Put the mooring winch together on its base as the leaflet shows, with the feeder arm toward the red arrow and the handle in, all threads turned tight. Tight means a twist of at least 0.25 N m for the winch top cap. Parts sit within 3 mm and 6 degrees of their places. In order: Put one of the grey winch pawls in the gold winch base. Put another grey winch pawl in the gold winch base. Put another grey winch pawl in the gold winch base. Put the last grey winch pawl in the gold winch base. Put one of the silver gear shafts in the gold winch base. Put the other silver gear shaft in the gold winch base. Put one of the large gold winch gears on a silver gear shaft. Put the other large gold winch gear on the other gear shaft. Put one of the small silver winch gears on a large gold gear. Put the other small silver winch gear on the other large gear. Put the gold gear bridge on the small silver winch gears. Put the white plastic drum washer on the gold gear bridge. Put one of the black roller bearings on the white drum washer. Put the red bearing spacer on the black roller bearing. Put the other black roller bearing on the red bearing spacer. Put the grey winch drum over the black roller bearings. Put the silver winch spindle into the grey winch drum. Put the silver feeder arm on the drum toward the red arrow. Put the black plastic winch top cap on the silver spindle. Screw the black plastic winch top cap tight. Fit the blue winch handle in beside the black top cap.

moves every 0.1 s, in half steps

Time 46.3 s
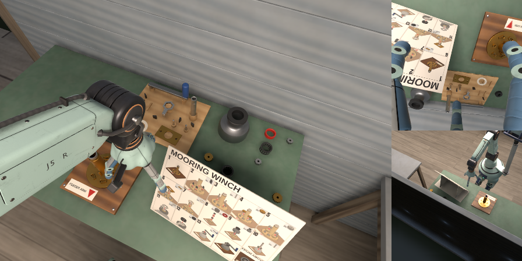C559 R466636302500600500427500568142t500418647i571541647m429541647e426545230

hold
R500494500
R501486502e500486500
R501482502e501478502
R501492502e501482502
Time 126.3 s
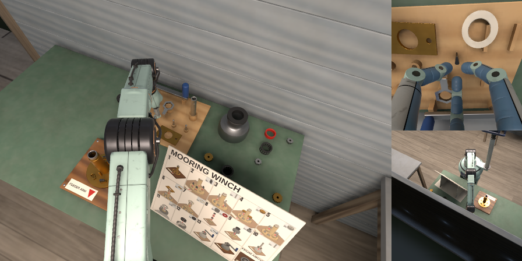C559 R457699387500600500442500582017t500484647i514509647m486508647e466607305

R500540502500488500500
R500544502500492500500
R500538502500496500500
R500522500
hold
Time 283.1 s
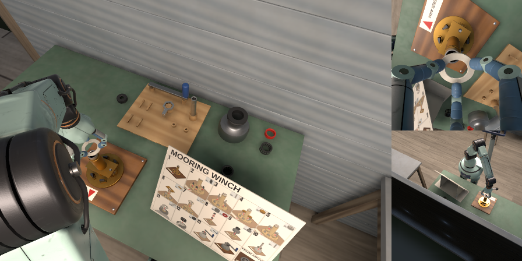C559 R418662327500600501540499592044t500471645i527515646m474515646e455553263

R491522488
hold
hold
hold
R499516502498500500500
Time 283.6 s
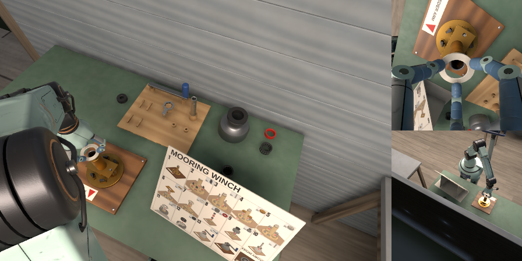C559 R417665325500600500539500592044t500471645i527515646m474515646e454553263

R499530504496502501500
R499530504
R500524502
R500514498
hold
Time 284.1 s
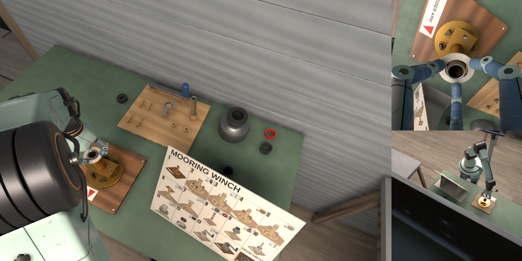C559 R416671326500600498540502592044t500471645i527515646m474515646e453556267

R500500500
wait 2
R502506500502498500500
R502512500504498501500
R502516500
R502520500
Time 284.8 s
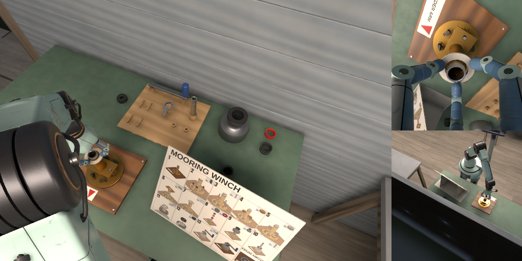C559 R417673326499600500539500592044t500471645i527515646m474515646e453556267

R500530500
R500542500
R500554500
R500562500
R500562500
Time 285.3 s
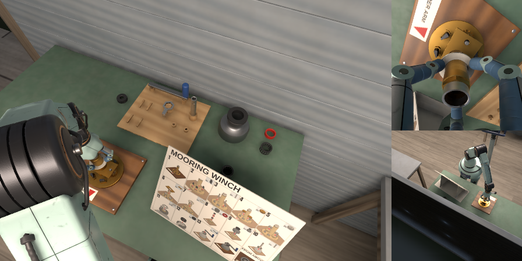C559 R417686326499600500539501592044t500471645i528514646m474515646e450562273

R500554500
R500530500
R500508500
hold
hold
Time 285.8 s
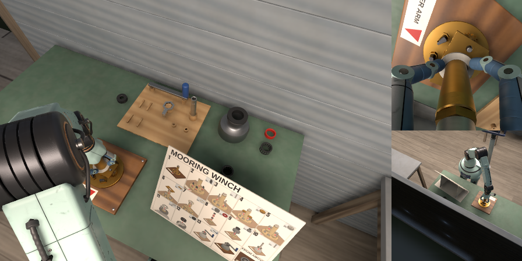C559 R417693326499600500539500592044t500471645i528514646m474515646e448565276

Rt500505499i492497498m507496498
Rt500501500i496499499m502499499
Rt500495501i502502501m496502501
Rt500493501i504503501m495503501
Rt500493501i504504501m494503501
hold
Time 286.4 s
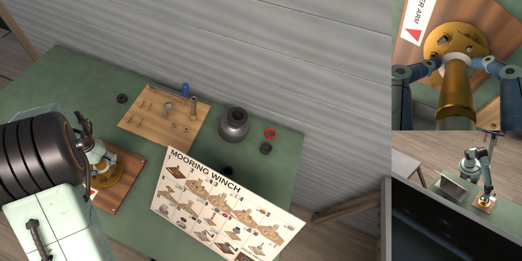C559 R417693326499600500539500592054t500465647i530517647m470517647e448565276

Rt500499500i501501500m498501500
hold
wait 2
R500470500
R500436500
R500410500
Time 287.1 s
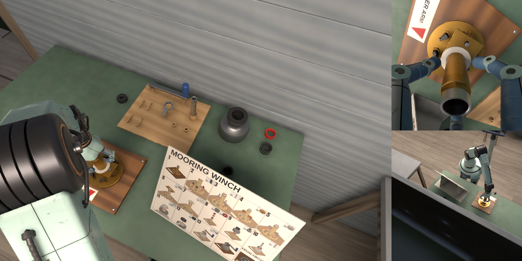C559 R417684326499600500539500592056t500464647i531518647m468518647e450562273

R502398500
R511398504498502499500
R525408511498506499500
R557444524500514500500
R588474535500520500500
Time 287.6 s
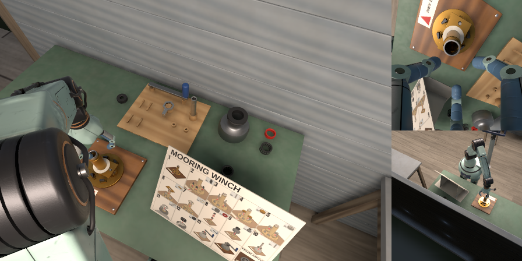C559 R426662329499600500546500589056t500464647i531518647m468518647e458553263

R602490540500522498500
R604492541500524498500
R602490540500524498500
R599490538500524498500
R602490540500524500500
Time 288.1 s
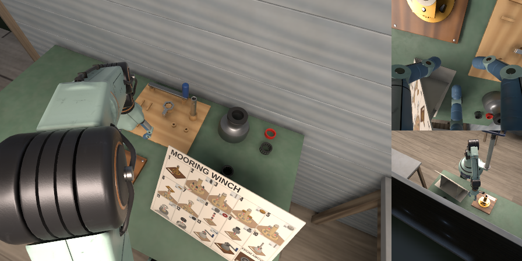C559 R454659340499600499565501576056t500464647i531518647m468518647e468553266

R599492538500522500500
R601496538501522498500
R603498535501524498500
R604502533500524498500
R603508529500524498500
